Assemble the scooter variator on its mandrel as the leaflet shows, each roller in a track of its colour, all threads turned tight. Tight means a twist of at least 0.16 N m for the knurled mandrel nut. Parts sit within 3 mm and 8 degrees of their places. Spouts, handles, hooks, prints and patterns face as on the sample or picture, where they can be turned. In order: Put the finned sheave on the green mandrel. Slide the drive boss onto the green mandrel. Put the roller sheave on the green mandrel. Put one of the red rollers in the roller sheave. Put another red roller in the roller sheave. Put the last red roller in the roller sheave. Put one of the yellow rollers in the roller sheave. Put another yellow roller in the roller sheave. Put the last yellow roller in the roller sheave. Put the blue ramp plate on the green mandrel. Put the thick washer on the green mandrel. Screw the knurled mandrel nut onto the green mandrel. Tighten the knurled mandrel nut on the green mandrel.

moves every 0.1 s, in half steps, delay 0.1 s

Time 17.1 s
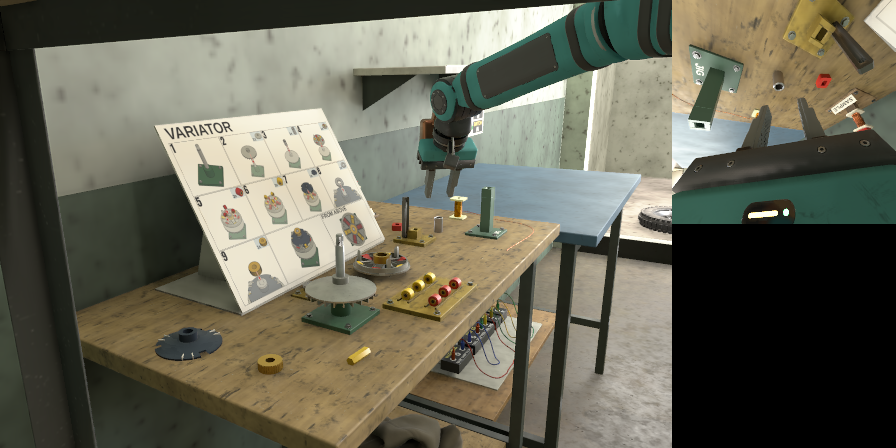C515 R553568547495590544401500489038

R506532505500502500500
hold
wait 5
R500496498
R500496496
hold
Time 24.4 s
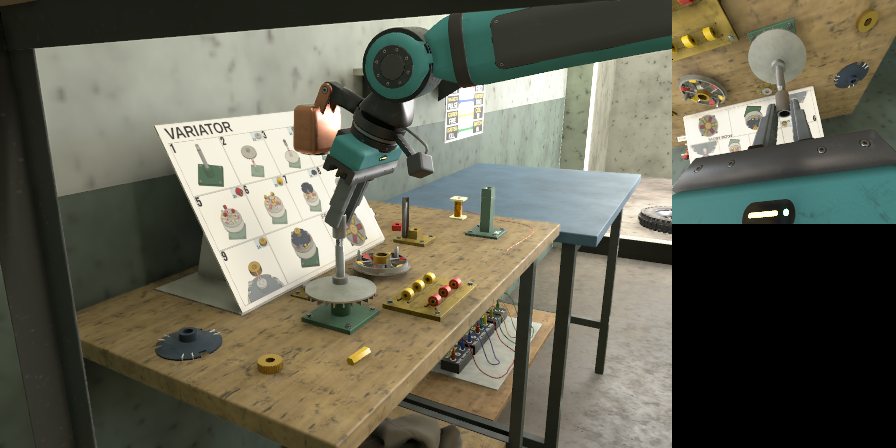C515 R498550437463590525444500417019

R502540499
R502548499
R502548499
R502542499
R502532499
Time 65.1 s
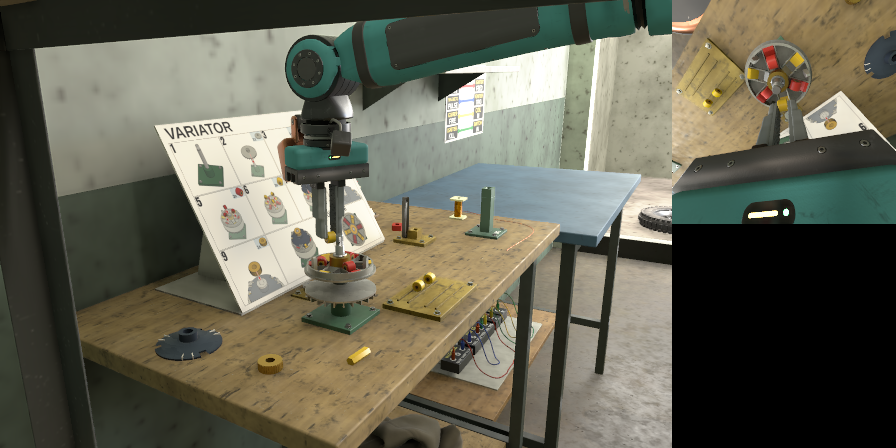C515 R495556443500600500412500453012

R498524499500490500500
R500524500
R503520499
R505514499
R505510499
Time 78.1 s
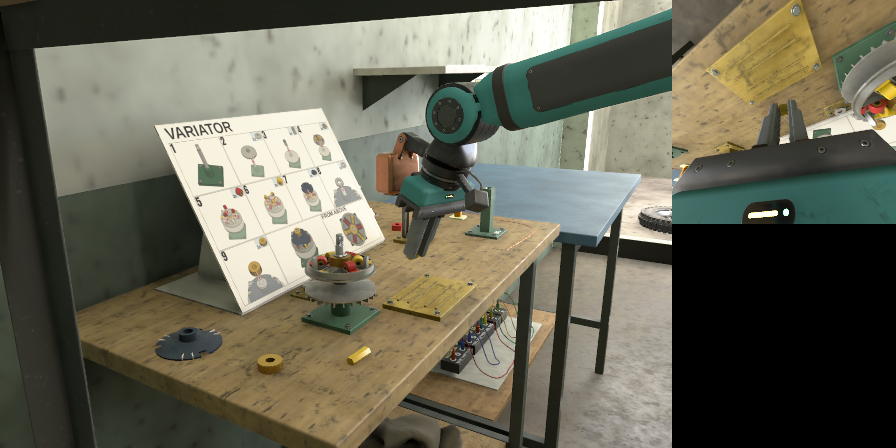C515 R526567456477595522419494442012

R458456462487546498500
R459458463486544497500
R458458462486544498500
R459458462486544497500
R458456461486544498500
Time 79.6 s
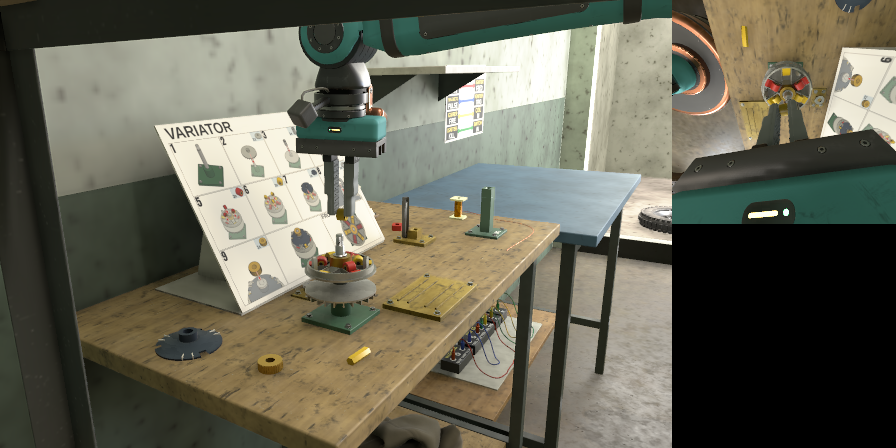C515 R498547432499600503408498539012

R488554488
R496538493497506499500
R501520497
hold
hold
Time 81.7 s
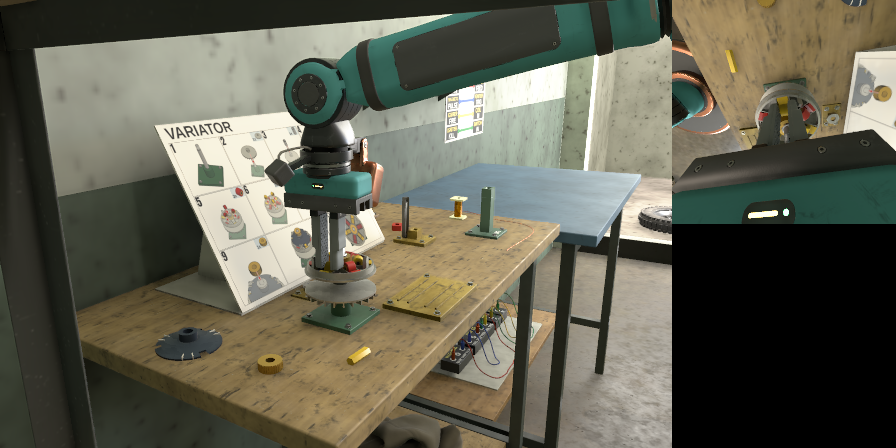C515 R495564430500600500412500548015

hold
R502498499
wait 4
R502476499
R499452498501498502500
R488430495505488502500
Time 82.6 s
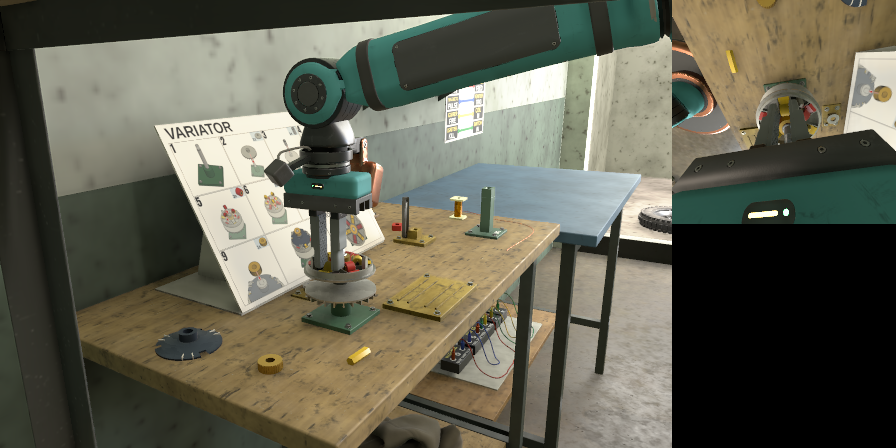C515 R495561430500600500412500548015

R475426491510478501527
R459448486513468502500
R450478484514460502500
R447506483516458502500
R447520482516456503500
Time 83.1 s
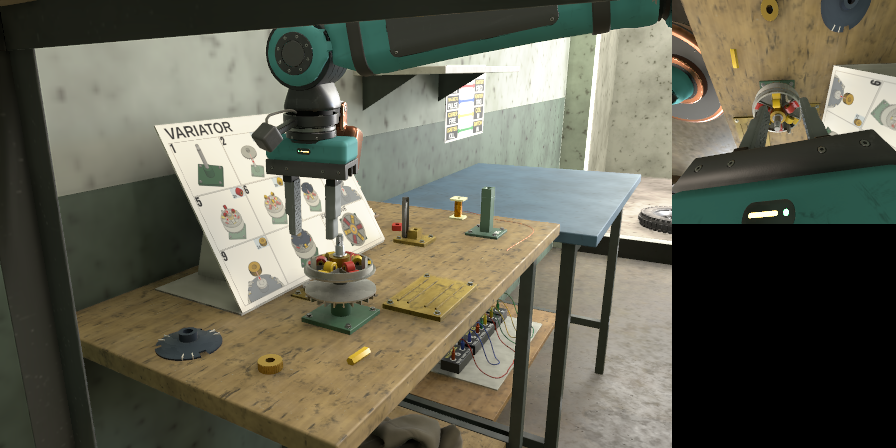C515 R488552428498600507405496530042

R448526483516456504500
R447528482517456503500
R447528483517456504500
R447528483516456503500
R448528484516458504500
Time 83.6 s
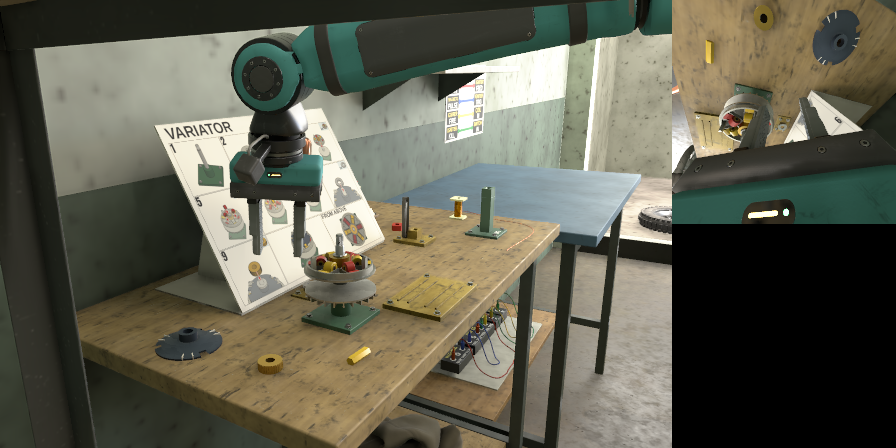C515 R476558424493598518400493496042

R447528484516458503500
R446528482516456504500
R446528483518456504500
R447528483517456505500
R447528483516456503500
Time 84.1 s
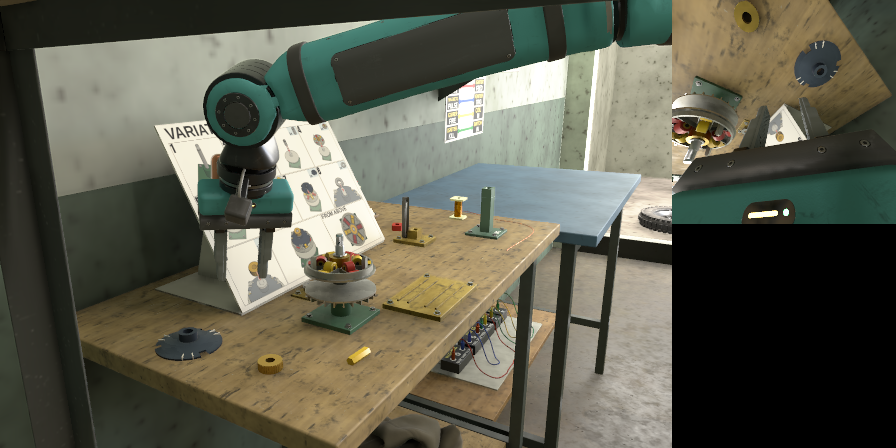C515 R464564421483595526407494464042

R446528483515456505500
R447528484516458504500
R453524485514462504500
R459522489512466504500
R469516491510474503500
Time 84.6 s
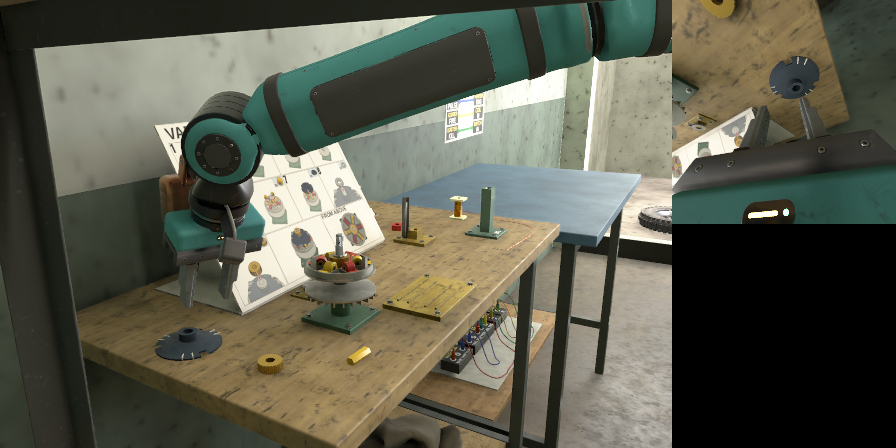C515 R453571417473591530423498436042

R478510492507480501500
R489504495504488501500
hold
hold
hold
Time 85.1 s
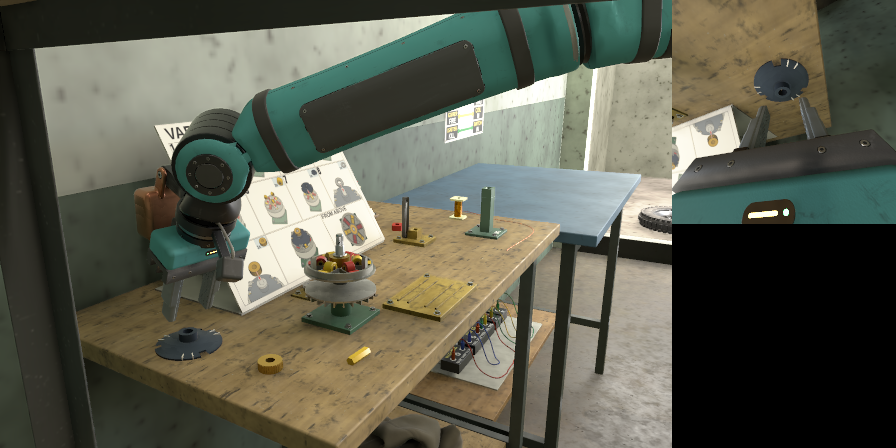C515 R449573416468590531431500428042

R499512501
R496528504
R494538506
R497538506
R498532504
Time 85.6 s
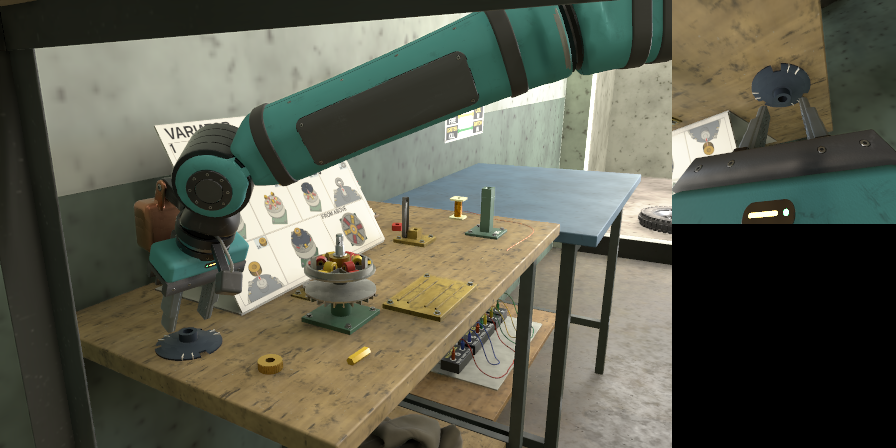C515 R448579417468590530431500428042

R500524503
hold
R501504499
hold
hold
R503498500500500500478
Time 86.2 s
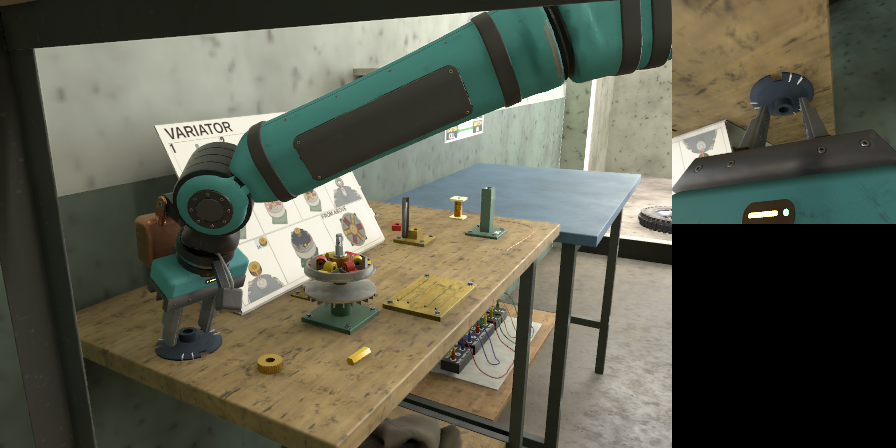C515 R448582417468590530431500428042

hold
hold
hold
R503484500
R507462502500498500495
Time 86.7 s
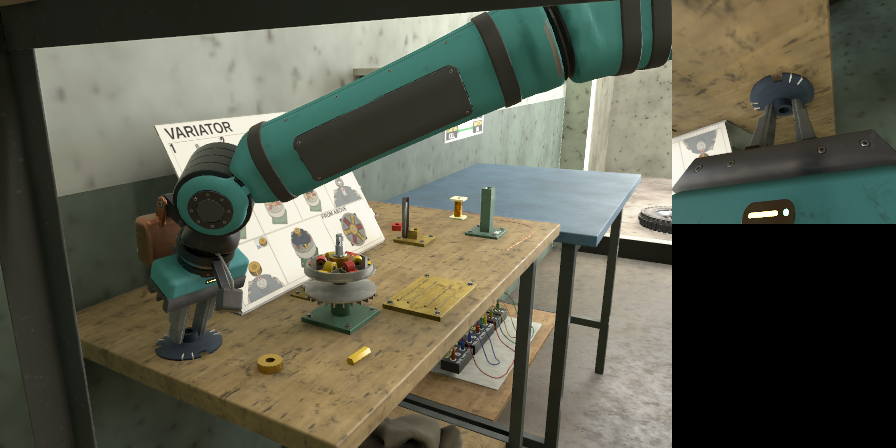C515 R448581417468590530431500428024

R524434508500490500500
R553416518500478500500
R579408530500466503500
R597408536500458503500
R604410536500456500500
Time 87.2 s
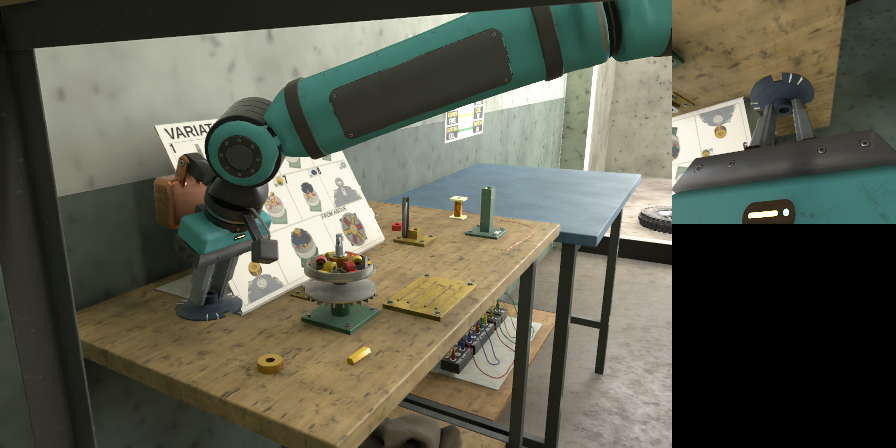C515 R459566422463590524445500417024

R604412537500454500500
R604414537500454500500
R603414539500454500500
R606416537502454499500
R605416538502452499500
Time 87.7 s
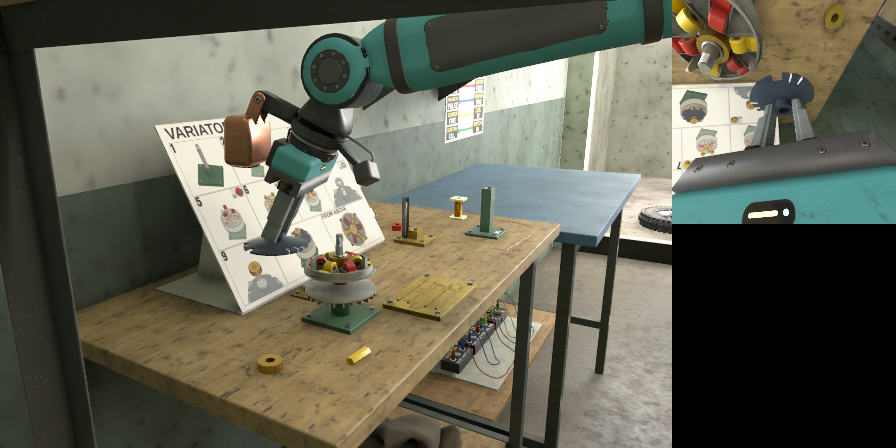C515 R481548430457590510476500403024

R599438533502456500500
R586476530500462500500
R563514522500472500500
R537534514
R516534506
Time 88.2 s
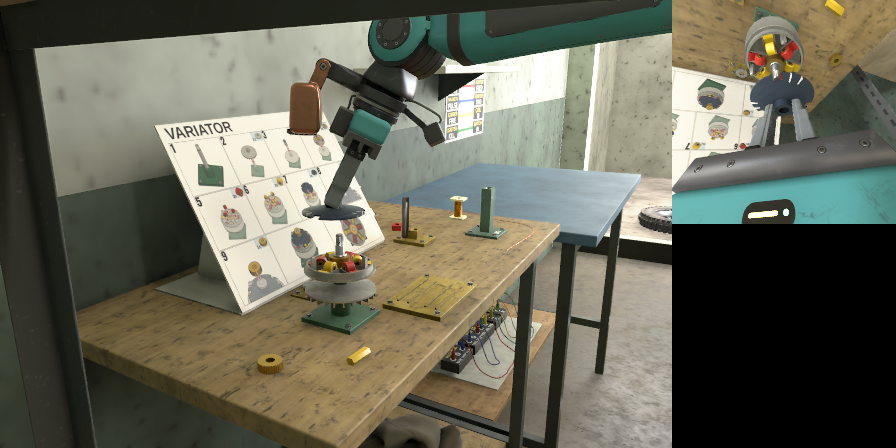C515 R498544436456590499501500400024

R506520502
hold
hold
R502496498
R502496498500498500500
hold
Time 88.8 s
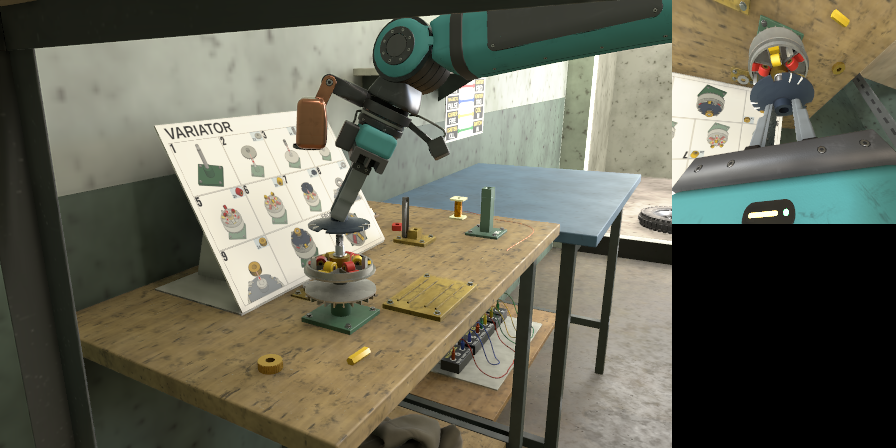C515 R498547436456590499502500400024

hold
hold
R502504500
R502512500
R502516500
R502516500
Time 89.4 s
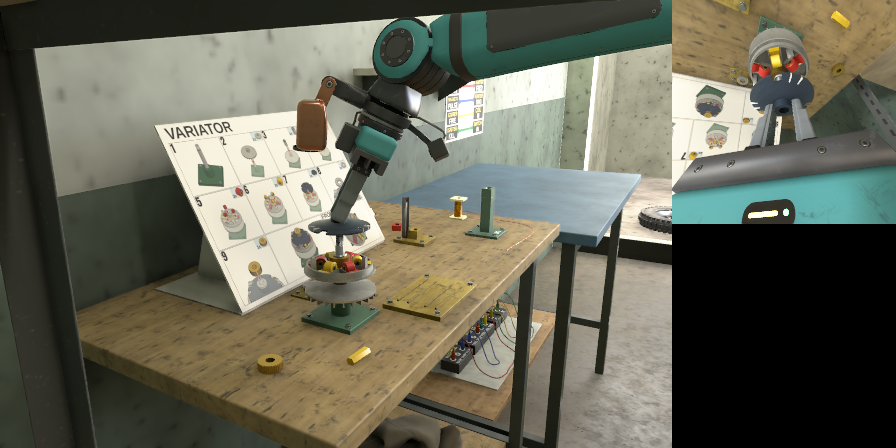C515 R498549436456590499503500400024

R502516498
R502518498
R502520498
R502522500
R502524500
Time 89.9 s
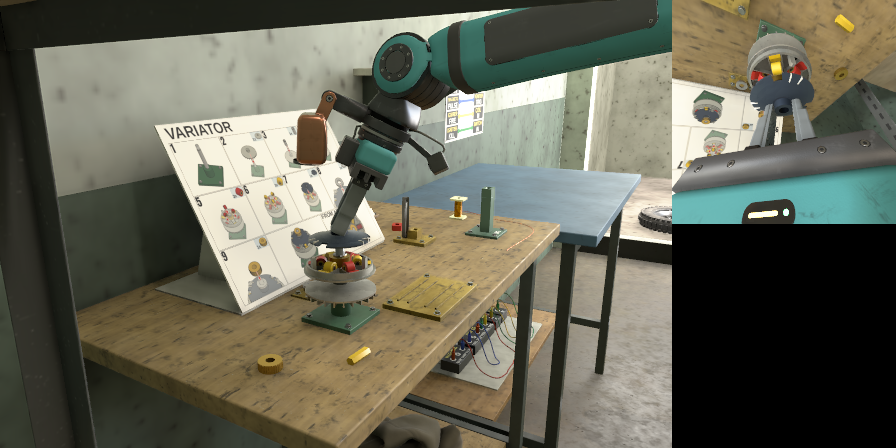C515 R498553436456590499503500400024

R504526498
R504524498
R502518498
hold
hold
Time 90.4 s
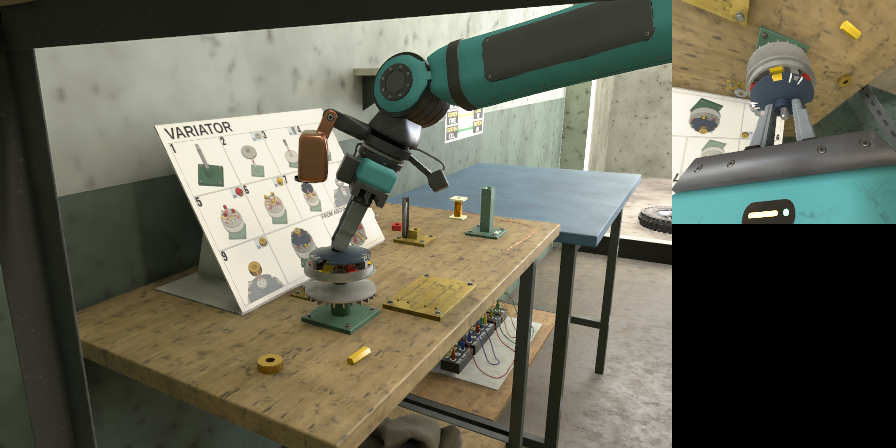C515 R498559436456590499503500400024

hold
hold
R502498500500500500510
hold
hold
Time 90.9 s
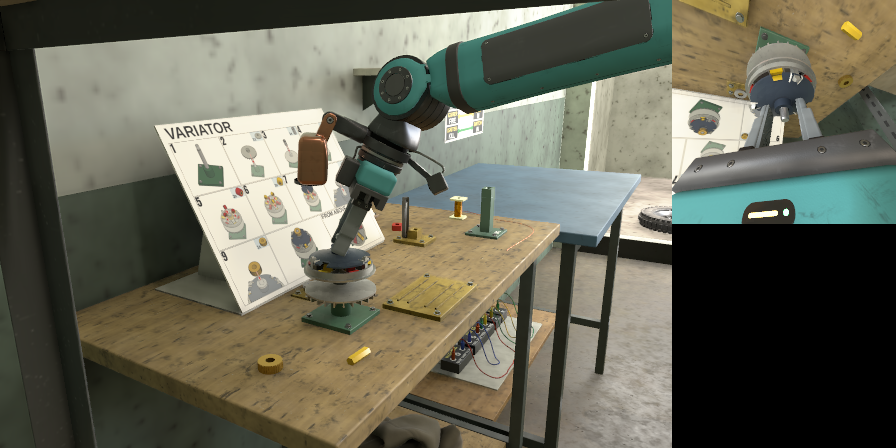C515 R498559436456590499503500400034

hold
R502488498
R502468498
R500444504500496500500
R494426516500488500500
R487436532500478500506
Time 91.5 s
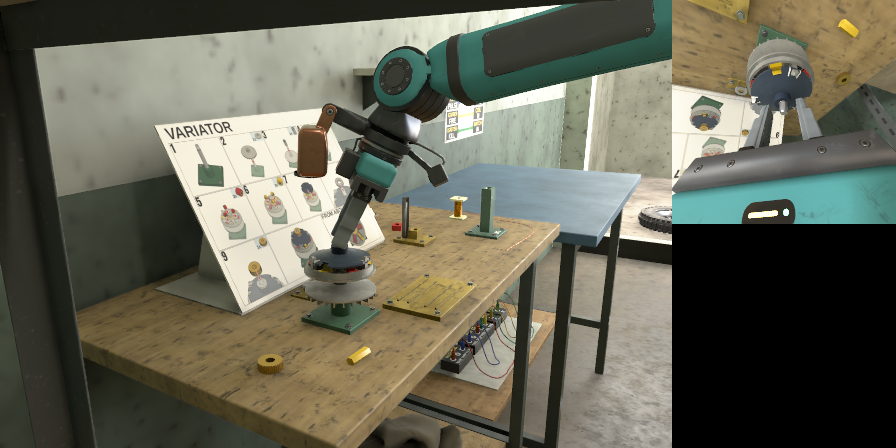C515 R498551437456590498505500400034

R480466545500468500500
R475498554500462500500
R474518559500458500500
R474528558500456500500
R474536557500456500500
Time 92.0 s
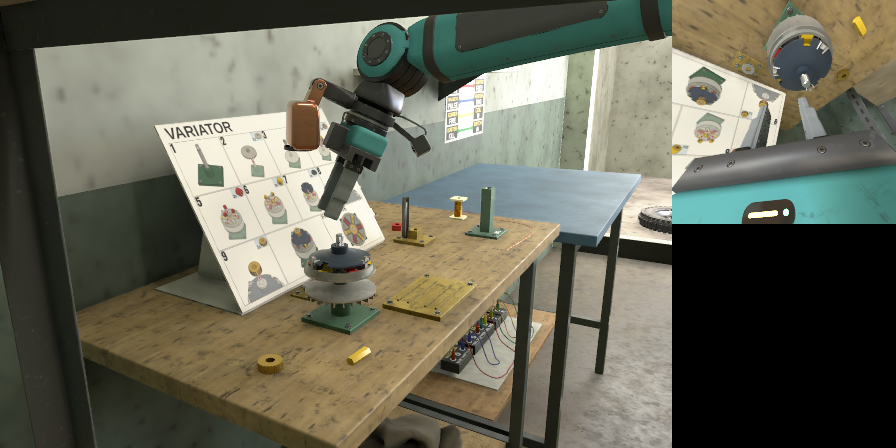C515 R493549447458590487529500404040

R474550557500458500500
R475568555500460500500
R479580547500466500500
R485582535502474501500
R493572519502484501500
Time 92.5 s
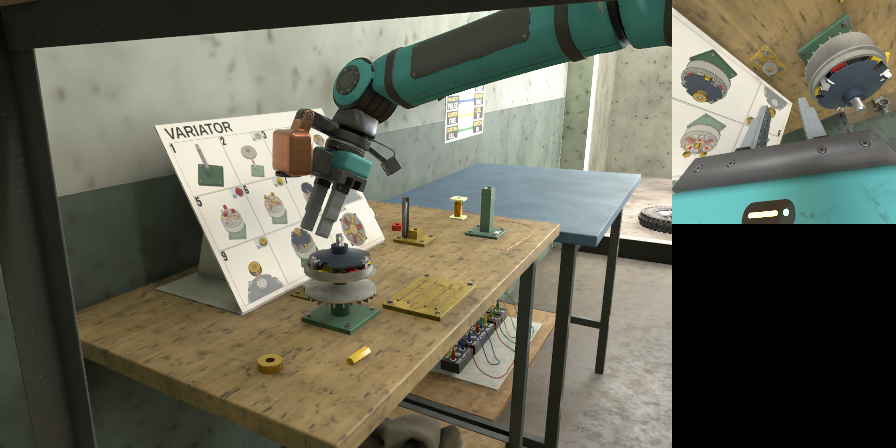C515 R488563459464590475556500417040

R497556508
R502536501
hold
R501504498501500498500
hold
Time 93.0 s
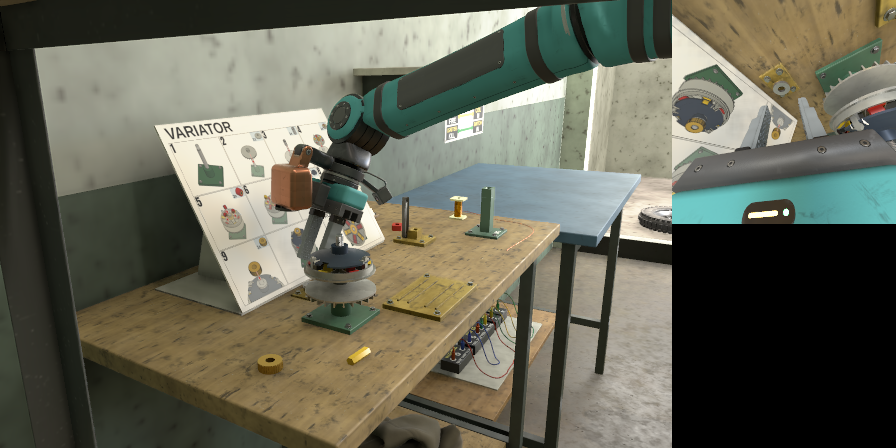C515 R487573461465590474560500420040

R501498498
hold
R501500498
R498512496
R496526495
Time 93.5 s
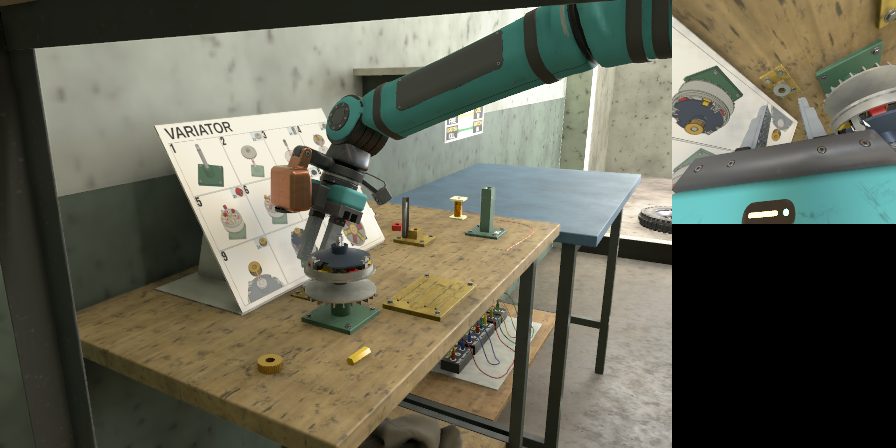C515 R487573461466590474560500420040

R495536494
R496538495
R498532496
R499522494
R501512496
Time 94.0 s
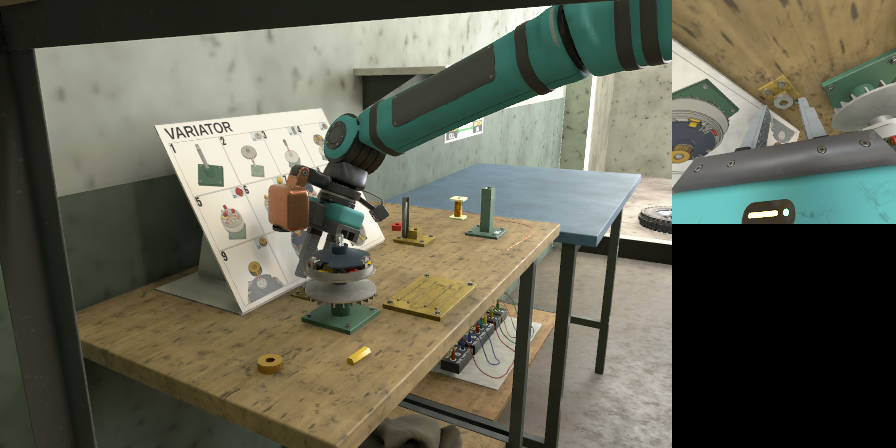C515 R486581460466590474560500420040

hold
hold
hold
R501496498500500500484
hold
hold
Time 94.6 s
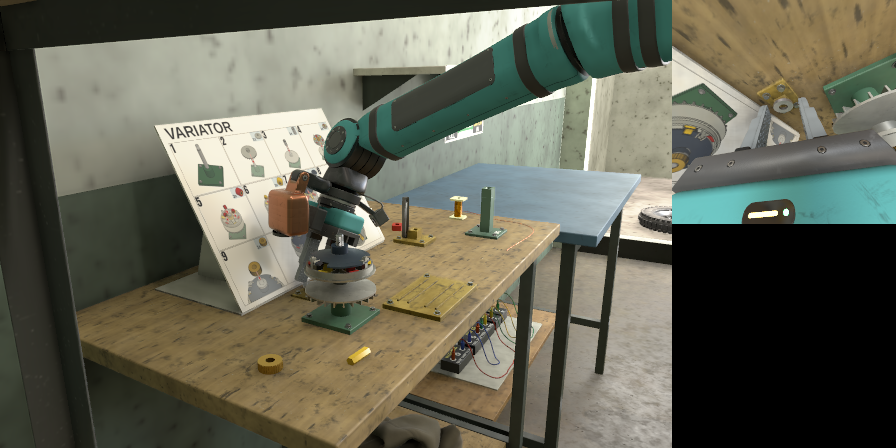C515 R486582460466590474560500420025

R501498498500500500497
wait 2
R501494498
R501476498
R502452497
R504418491500506500500
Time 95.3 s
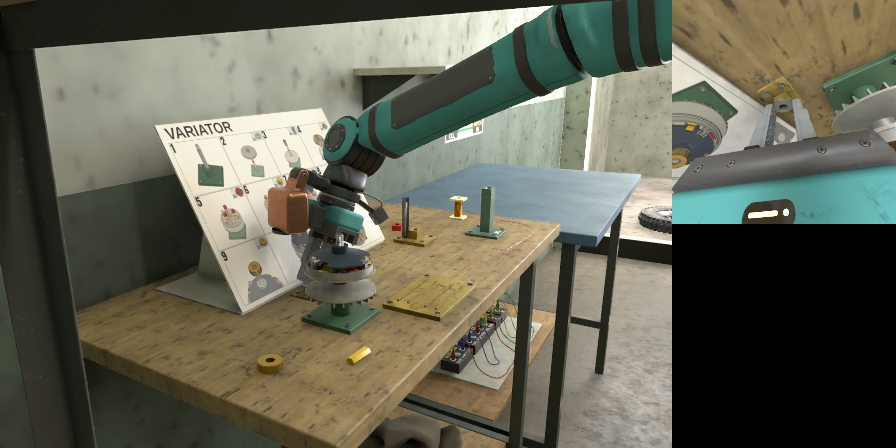C515 R486579460466590474560500420025

R510394483500512500500
R515388469500524500500
R523394457500534500500
R527412448499540502500
R529428445501542503500
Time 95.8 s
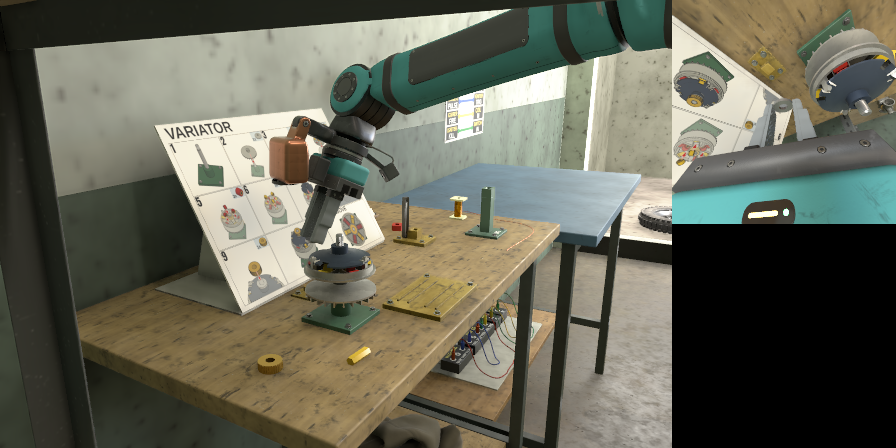C515 R489558454462590481544500410025

R529444445501544503500
R529452445500544500500
R529456447500544500500
R527460447500544500500
R526470452500540500500
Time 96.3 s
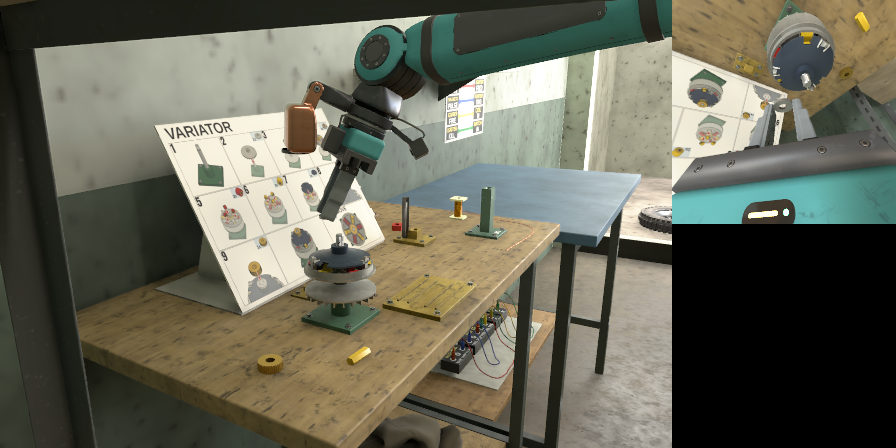C515 R495547442457590494513500401025

R522482458500534500500
R516502471500524500500
R510514480500514500500
R508516490
R504508496500502500500
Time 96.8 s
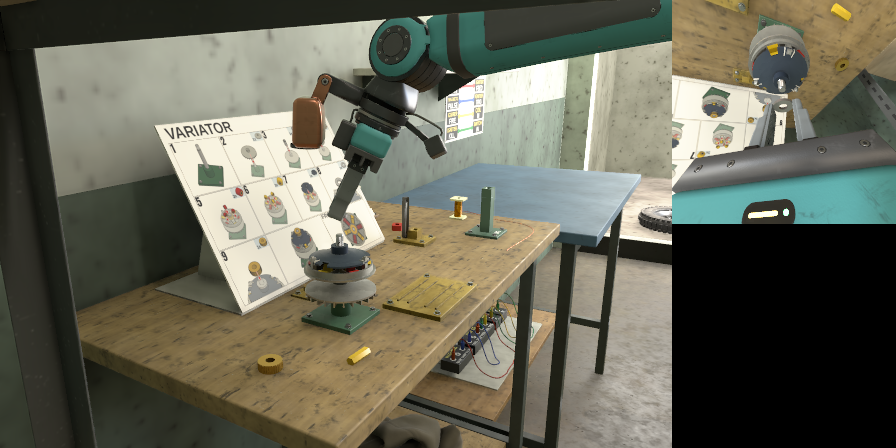C515 R498548436457590502496500400025

hold
hold
R502506498
R502514498
R502520500
R500518500
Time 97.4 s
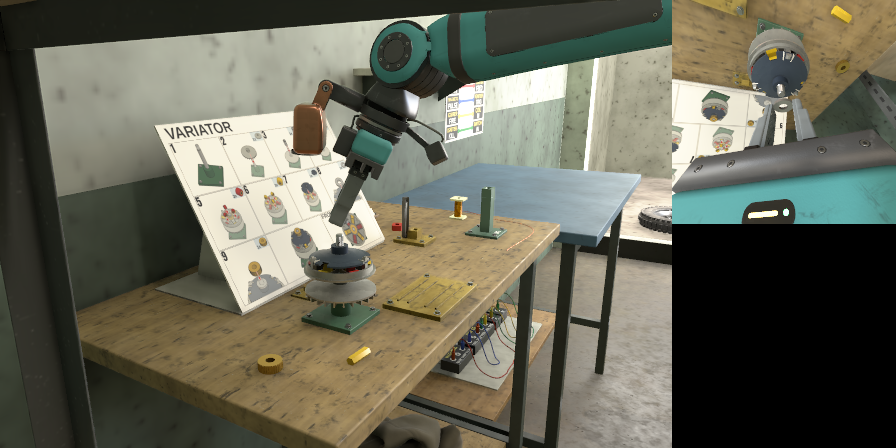C515 R498550436457590502495500400025

R502518500
R502518498
R502520498
R502518500
R502512500
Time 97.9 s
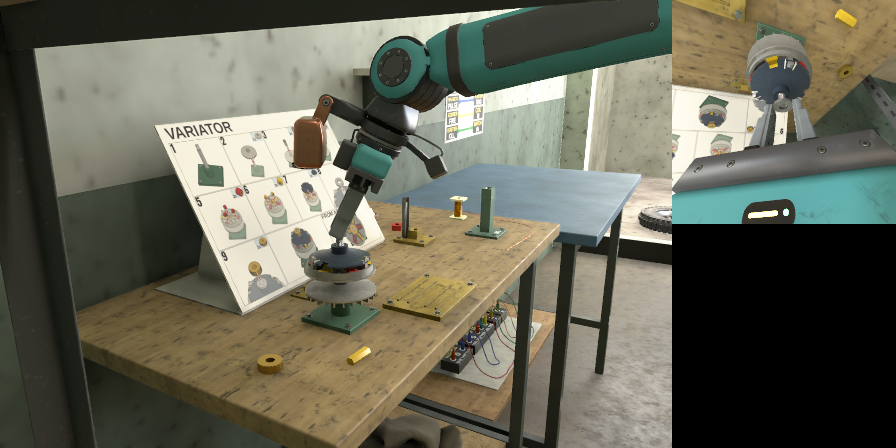C515 R498555436457590502495500400025

R502506500
R502506498
R502508498
hold
R502502500
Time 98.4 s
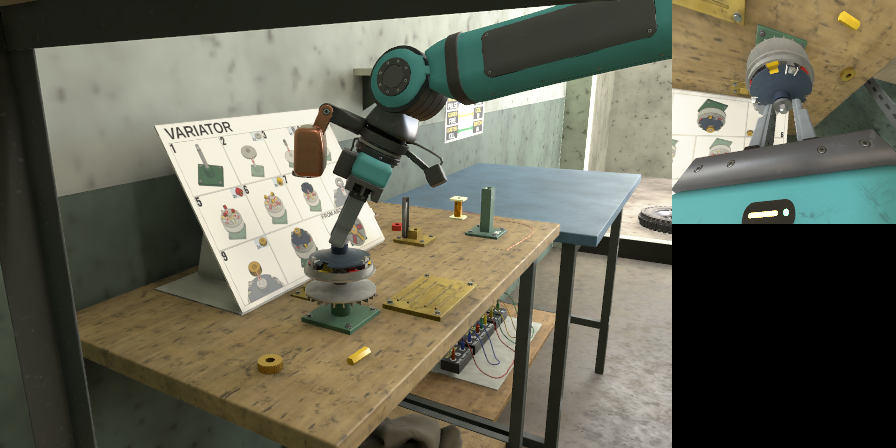C515 R498557436457590502495500400025

hold
hold
R502498500500502500510
hold
hold
hold
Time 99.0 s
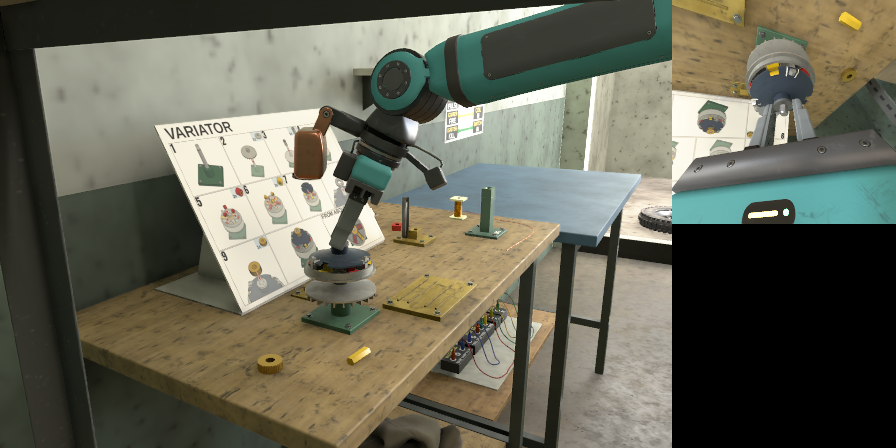C515 R498557436457590502495500400025

hold
hold
hold
hold
R502486498
R502464498
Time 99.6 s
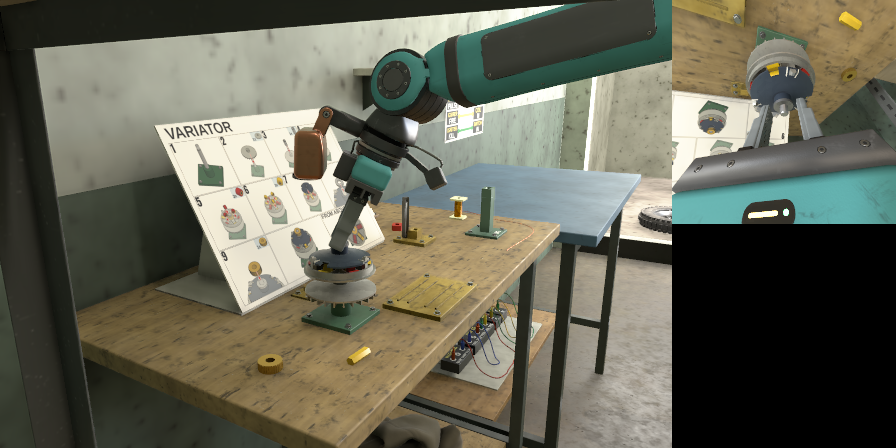C515 R498557436457590502495500400035

R493448484502496496500
R480448459501490486500
R462472430503482476513
R451508410503478468500
R446536398504476464500
